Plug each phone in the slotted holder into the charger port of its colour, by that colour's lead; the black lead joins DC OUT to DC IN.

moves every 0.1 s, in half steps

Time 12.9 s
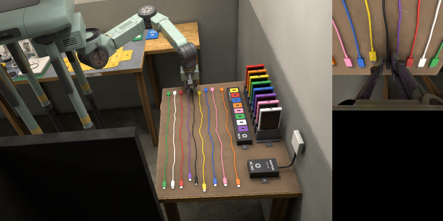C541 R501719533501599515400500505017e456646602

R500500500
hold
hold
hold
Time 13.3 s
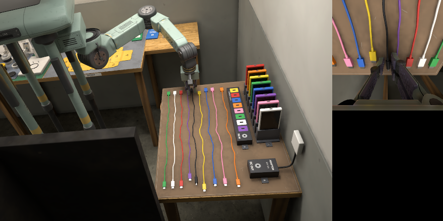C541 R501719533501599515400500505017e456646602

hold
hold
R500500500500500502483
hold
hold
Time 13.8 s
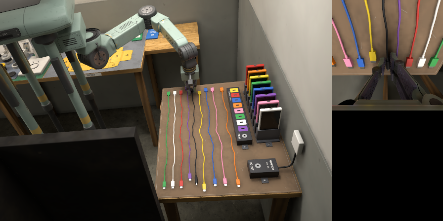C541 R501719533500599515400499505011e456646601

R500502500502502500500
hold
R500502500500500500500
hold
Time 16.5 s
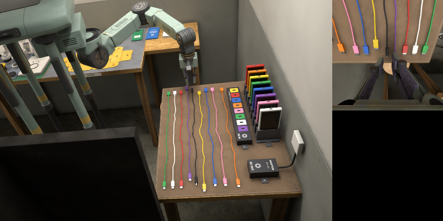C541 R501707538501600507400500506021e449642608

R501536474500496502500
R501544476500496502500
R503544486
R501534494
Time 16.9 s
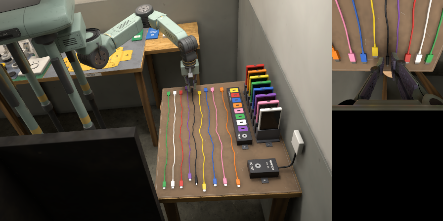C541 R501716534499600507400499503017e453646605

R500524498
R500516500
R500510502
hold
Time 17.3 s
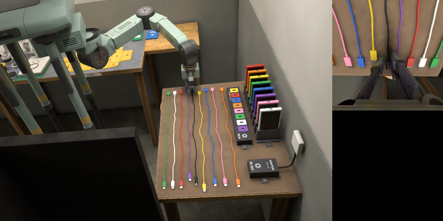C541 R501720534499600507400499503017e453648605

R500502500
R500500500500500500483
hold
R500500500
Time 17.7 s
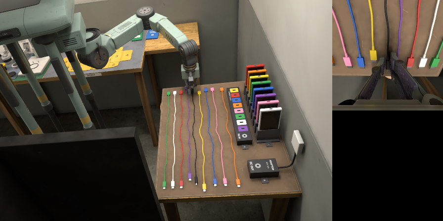C541 R501720534499600507400499503010e453648605

hold
hold
hold
hold
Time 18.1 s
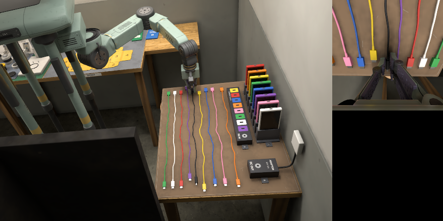C541 R501720534500600507400499503010e453648605

hold
R500500500500500500510
R500500500500500500506
hold
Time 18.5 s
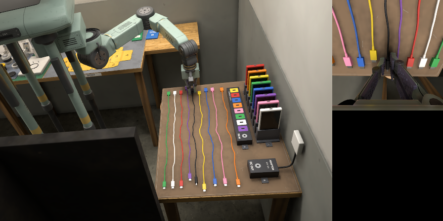C541 R501720534500600507400499503014e453648605

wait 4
R502502498
R502506498
R500508498
R500500500
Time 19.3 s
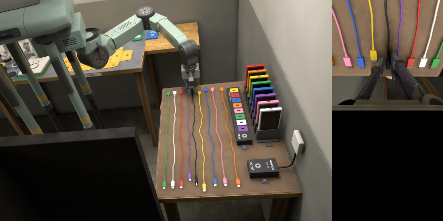C541 R501720534499600507400499503016e453648605

hold
hold
R500500498
hold
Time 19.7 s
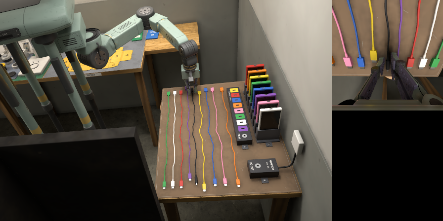C541 R501720534499600507400499503016e453648605

hold
R502500500498500498484
hold
hold
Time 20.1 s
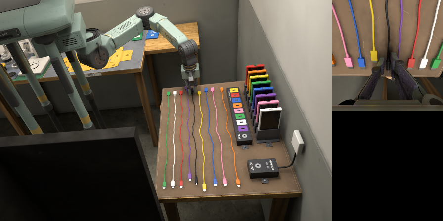C541 R502720534500600506400500503011e453648605

R500502500
hold
hold
hold
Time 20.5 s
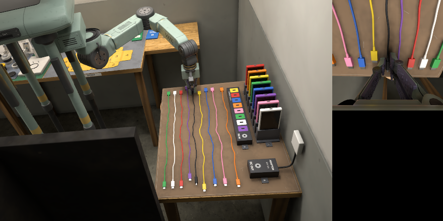C541 R502720534500600506400500503010e453649605

hold
R499478494490500499500
R503458486480500500500
R513448467470500501500
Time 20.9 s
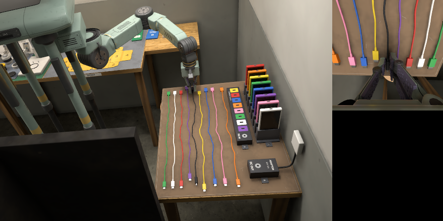C541 R502715532501600499400501503010e451649607

R524454443464500502500
R538464420462500502500
R545478407462500502500
R550484400462500500500
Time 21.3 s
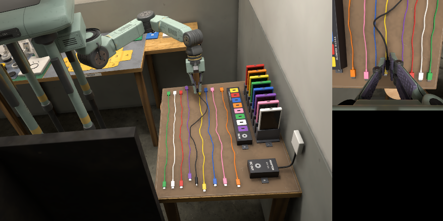C541 R509708517499596473400499503010e454655604

R552484400460500500500
R550482402460500500500
R550482402462500500500
R548482402462500500500
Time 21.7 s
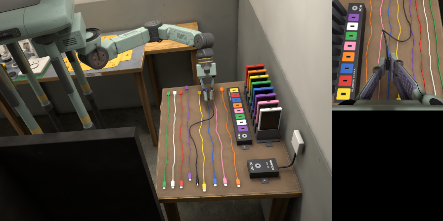C541 R520704496497585448400499504010e462665595

R550482402460500500500
R550482400460500500500
R550482400462498500500
R550482402462498500500
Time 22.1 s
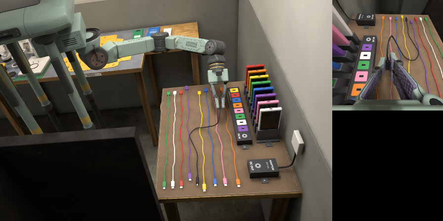C541 R530700475496568426400499504010e468675583

R550482402460500500500
R549488406460500500500
R547494413460498500500
R545506427460498500500
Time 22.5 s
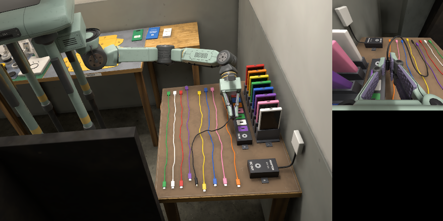C541 R540697456495544410400499505010e473685566

R540520444462498500500
R530530463470498501500
R522530478482498500500
R513524489490500499500
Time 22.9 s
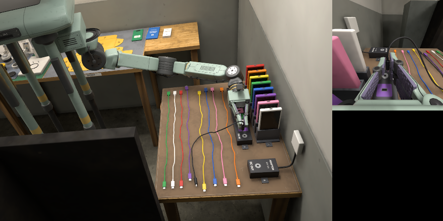C541 R547702447496524403400499504010e472693553

R505518493
R502510498
hold
R500500500
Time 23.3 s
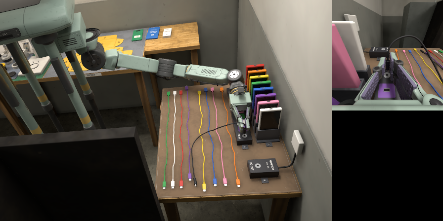C541 R548704446496522403400500505010e472694551

hold
hold
hold
hold
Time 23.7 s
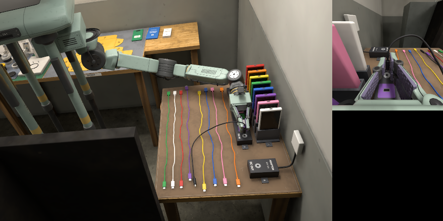C541 R548704446495522403400500505010e472694551

hold
hold
hold
hold
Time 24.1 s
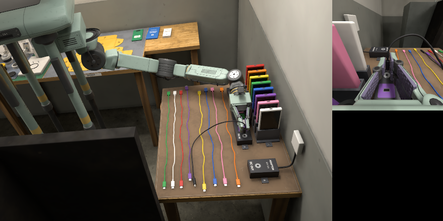C541 R548704446495522403400500505010e472694551

hold
hold
hold
hold
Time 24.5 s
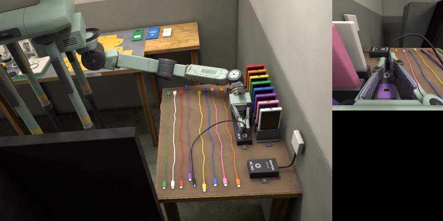C541 R548704446495522403400500505010e472694551

hold
hold
hold
R500502500
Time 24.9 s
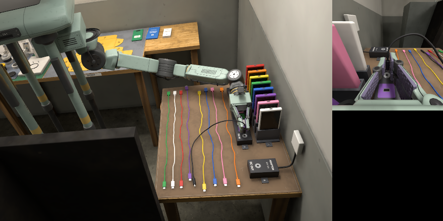C541 R548704446495522403400500505010e472694551

R502506502
R502508502
R502510502
R502510500
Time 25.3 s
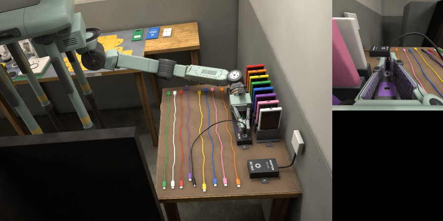C541 R548706447495522403400500505010e472695551

R502510500
R500508500
R500508500
R500508502504500500500
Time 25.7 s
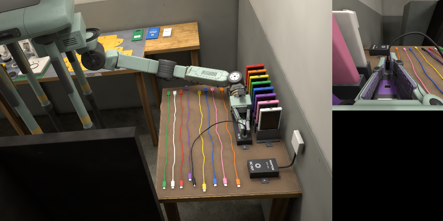C541 R548708447495522403400500505010e472695550

R501510506508500499500
R501512506510500499500
R503514506510500501500
R502518504510498501500
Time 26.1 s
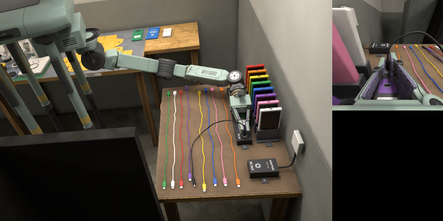C541 R548708447495526404400500505010e472694551

R502522504
R502524504
R502528504
hold
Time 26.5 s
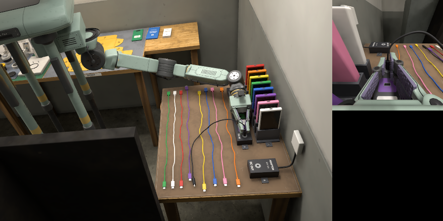C541 R548709447496527404400500504010e472694551

hold
hold
R502512500504500500511
R502504500
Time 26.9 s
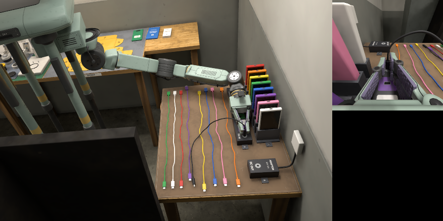C541 R548710447496528404400500504011e472694551

R502500500
hold
hold
hold
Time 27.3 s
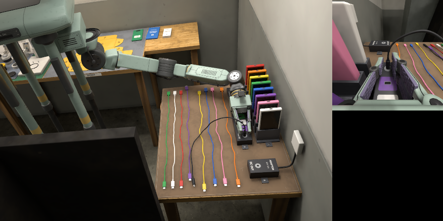C541 R548710447496529404400500504021e472694551

hold
hold
R497492524504500500500
R493482551510500499500
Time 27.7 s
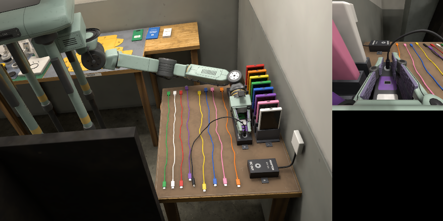C541 R548709448496530405400500504021e472693553

R483472572522500500500
R472472577532500501500
R462478582538500500500
R454488579538500500500
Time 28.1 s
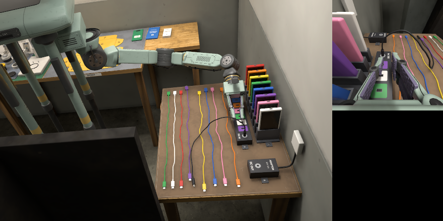C541 R543704464497549413400500504021e471686569

R452490579538500500500
R452492579538500500500
R454492579538500500500
R452492581538500500500
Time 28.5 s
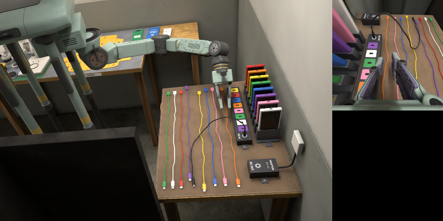C541 R533702481498570429400500502021e467675584

R450494584538498500500
R450496582538498502500
R449498586540500502500
R449500586540500502500
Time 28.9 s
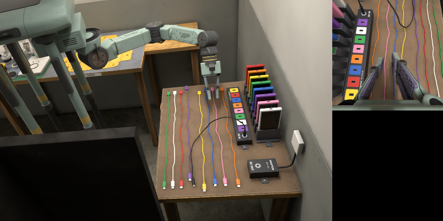C541 R522702499499587451400499501021e462663595

R447504588538500500500
R447506588538500500500
R447508592538498500500
R445510594538498502500e465454532
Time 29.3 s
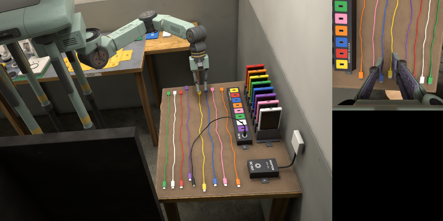C541 R511703518501597477400500499021e455651603

R443512592538500502500e467460528
R445512590538500502500e466462526
R450512582534498500500
R459512569528498501500
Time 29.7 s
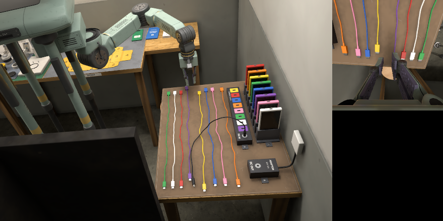C541 R500705536501600502400501498021e448644609

R469510553522500502500
R480506536514500501500
R490504519508500501500
hold
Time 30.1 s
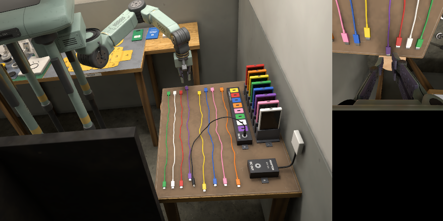C541 R495707545500599514400501498021e444640611

hold
R500500498
hold
hold
hold
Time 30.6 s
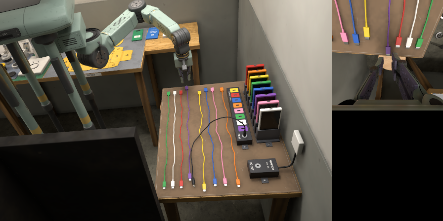C541 R495707545500599514400500498021e445640611

R500516484500498500500
R499534468
R499544470500498500500
R498542482
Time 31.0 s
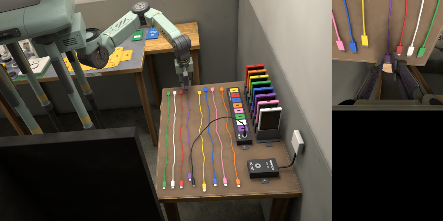C541 R495714540500599514400500496021e448643608

R499536492
R500528498
R500518500
R500508500
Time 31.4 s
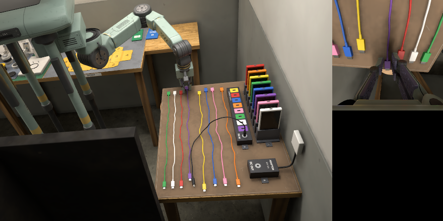C541 R495719539500599514400500496021e450646608

R500504500
hold
R500502500500500500479
hold
hold
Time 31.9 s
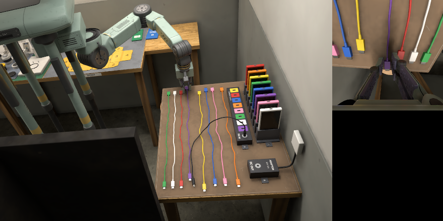C541 R495719539500599514400500496017e450646608

hold
hold
hold
hold
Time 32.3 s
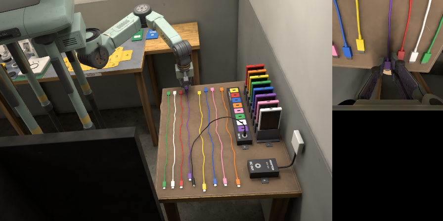C541 R494719539500599514400500496015e450646608

hold
R501478494488500499500
R506454483476500500500
R517446466468502501500
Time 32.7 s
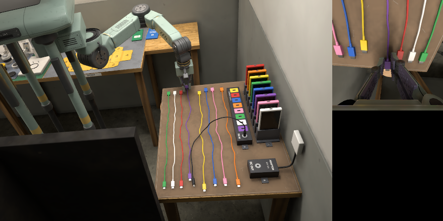C541 R495715538500600506400500496015e447646610

R531454447462502500500
R545470427460502500500
R554480416460502500500
R559484407460502500500
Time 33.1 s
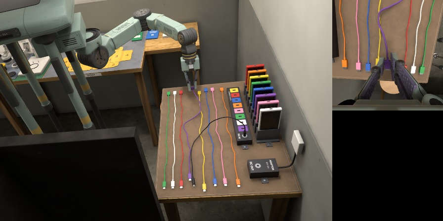C541 R503708524499598479400498498015e450653609

R561484407460502498500
R559484409460502498500
R559484409460500498500
R561484407458500498500
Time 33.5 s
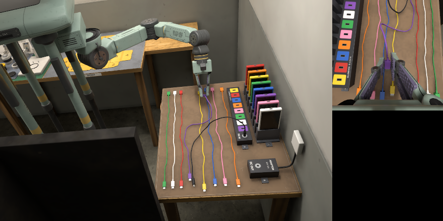C541 R516704504498587451400498500015e457664601

R559484409460502498500
R559484409458502500500
R559484409460500500500
R559484411460500498500
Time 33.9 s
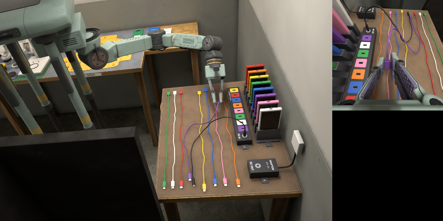C541 R529700485497569428400498502015e465675589

R557486412460500498500
R557490414460500498500
R554494420460500498500
R549506433460502498500
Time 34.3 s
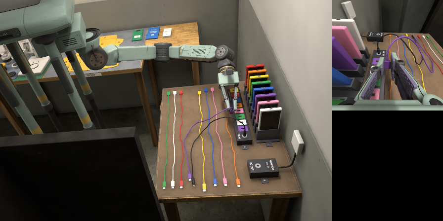C541 R540698468496546411400499504015e470685573

R544518443462502500500
R534528460468500499500
R522530476478498500500
R513526487488498499500
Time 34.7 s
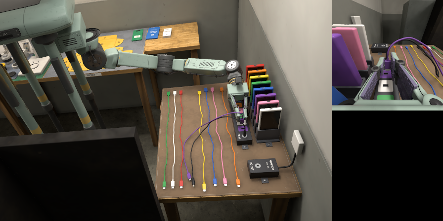C541 R548703459495524403400500505015e471694560

R505520493
R502510498
hold
hold
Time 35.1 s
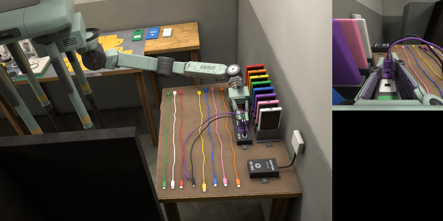C541 R549705458496523403400500504015e470695558

hold
hold
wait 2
R500502500
R500506502500502500500
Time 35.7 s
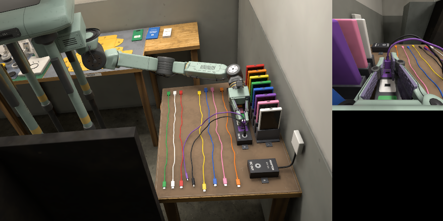C541 R549705458496523403400500504015e470695558

R500508502
R500508500
R500510500
R500510500
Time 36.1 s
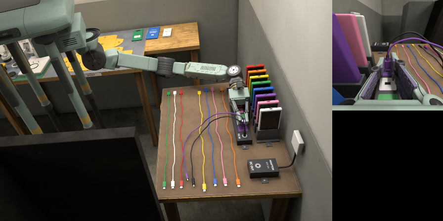C541 R549707458495523403400500505015e470695557

R500508502
R500510502506500499500
R500512504510500501500
R500516504512500501500
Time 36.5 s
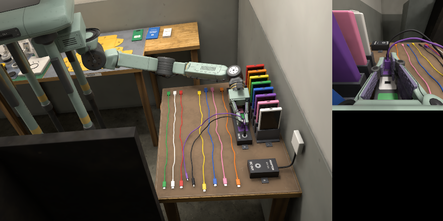C541 R549708458495525403400500505015e471695557

R500518502510500501500
R500524502
R502528502
R502530502
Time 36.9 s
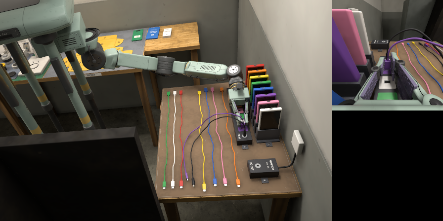C541 R548708458495527404400500505015e471694557

R502528502
hold
hold
R502524500
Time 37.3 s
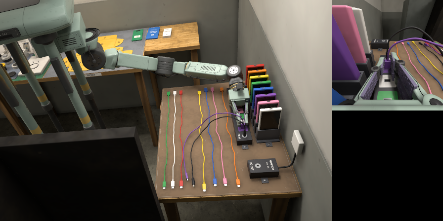C541 R548709458495526404400500505015e471695557

hold
R502524498
R502526496
R501526494
hold
